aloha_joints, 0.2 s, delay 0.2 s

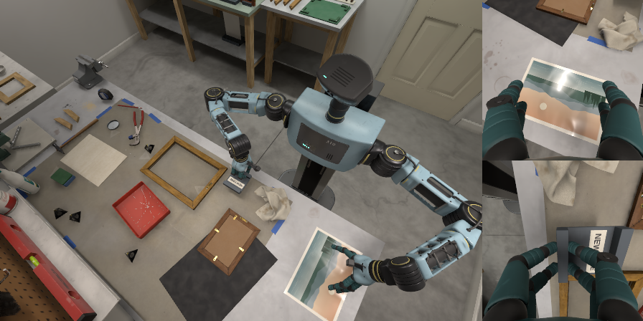R joints 76 74 -67 138 94 -99 62, 332 -234 97, 0 0 -100, 100 3 0, 9, tips 18 -12 129, 19 13 130, -19 13 130, -19 -12 130. L joints 91 80 -82 108 115 -72 48, 470 266 151, 20 -52 -83, -93 -36 0, 112, tips 19 66 131, 19 -66 131, -19 -66 131, -19 66 131. Torso joints 655. Base. Camera 704 93 1047, -38 -34 -86, -59 81 -6
[1.589, 1.393, -1.431, 1.893, 2.007, -1.264, 0.835, 1.00, 0.019, 0.066, 0.131, 0.019, -0.066, 0.131, -0.019, -0.066, 0.131, -0.019, 0.066, 0.131, 1.322, 1.286, -1.177, 2.407, 1.639, -1.724, 1.086, 0.08, 0.018, -0.012, 0.129, 0.019, 0.013, 0.130, -0.019, 0.013, 0.130, -0.019, -0.012, 0.130, 0.655, 0.000, 0.000, 0.000]

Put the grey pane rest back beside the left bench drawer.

[1.589, 1.393, -1.431, 1.893, 2.007, -1.264, 0.835, 1.00, 0.019, 0.066, 0.131, 0.019, -0.066, 0.132, -0.019, -0.066, 0.131, -0.019, 0.066, 0.131, 1.179, 1.309, -1.277, 2.413, 1.441, -1.587, 1.046, 0.00, 0.018, 0.011, 0.116, 0.019, -0.024, 0.104, -0.019, -0.024, 0.103, -0.019, 0.025, 0.103, 0.655, 0.000, 0.000, 0.000]
